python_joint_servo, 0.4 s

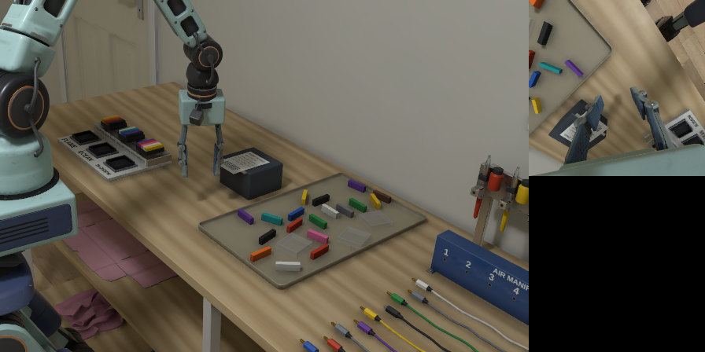R joints -24 33 -15 116 24 31 -76, 467 105 874, 4 8 -100, -92 40 -1, 60. Torso joints 368. Base. Camera -224 -1047 1533, 54 71 -45, 81 -58 6
arm.servo_j([-0.414, 0.570, -0.264, 2.025, 0.416, 0.544, -1.324])
arm.gripper.move(0.060)
torso.move(0.368)
base.move(0.000, 0.000, 0.000)

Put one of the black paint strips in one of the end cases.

arm.servo_j([-0.227, 0.607, -0.239, 1.947, 0.321, 0.610, -1.684])
